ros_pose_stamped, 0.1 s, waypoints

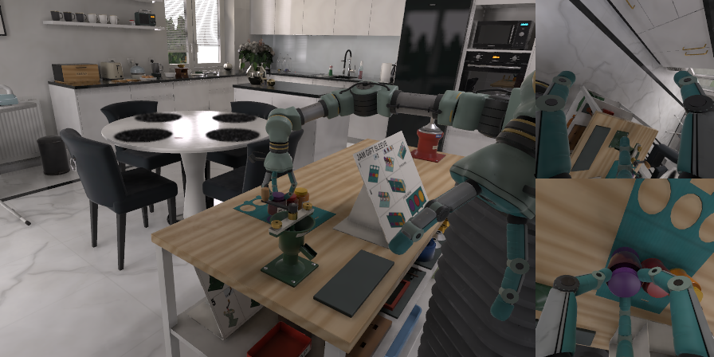R 579 -457 96, -1 1 -100, -79 -61 0, 42, tips 0 -29 146, 24 15 146, -25 15 146. L 480 281 331, 54 8 -84, 76 39 52, 142, tips 0 82 147, 71 -41 147, -71 -41 147. Base. Camera 713 624 566, -9 -93 -36, -100 8 3
right_pose: {position: {x: 0.5789, y: -0.4575, z: 0.0964}, orientation: {x: -0.898, y: 0.439, z: 0.003, w: 0.001}}
right_gripper: {position: 0.0417}
right_thumb: {thumb_x: 0.0000, thumb_y: -0.0290, thumb_z: 0.1459}
right_index: {index_x: 0.0243, index_y: 0.0148, index_z: 0.1458}
right_middle: {middle_x: -0.0250, middle_y: 0.0150, middle_z: 0.1462}
left_pose: {position: {x: 0.4799, y: 0.2811, z: 0.3311}, orientation: {x: 0.522, y: 0.805, z: 0.186, w: 0.213}}
left_gripper: {position: 0.1421}
left_thumb: {thumb_x: 0.0000, thumb_y: 0.0820, thumb_z: 0.1466}
left_index: {index_x: 0.0711, index_y: -0.0410, index_z: 0.1465}
left_middle: {middle_x: -0.0711, middle_y: -0.0411, middle_z: 0.1465}
base: {forward: 0.0000, left: 0.0000, turn_left: 0.000}

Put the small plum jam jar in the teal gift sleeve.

right_pose: {position: {x: 0.5789, y: -0.4577, z: 0.0713}, orientation: {x: -0.898, y: 0.440, z: 0.000, w: -0.002}}
right_gripper: {position: 0.0277}
right_thumb: {thumb_x: 0.0000, thumb_y: -0.0136, thumb_z: 0.1397}
right_index: {index_x: 0.0047, index_y: 0.0043, index_z: 0.1360}
right_middle: {middle_x: -0.0034, middle_y: 0.0035, middle_z: 0.1363}
left_pose: {position: {x: 0.4796, y: 0.2820, z: 0.3311}, orientation: {x: 0.524, y: 0.802, z: 0.187, w: 0.216}}
base: {forward: 0.0004, left: -0.0002, turn_left: 0.001}
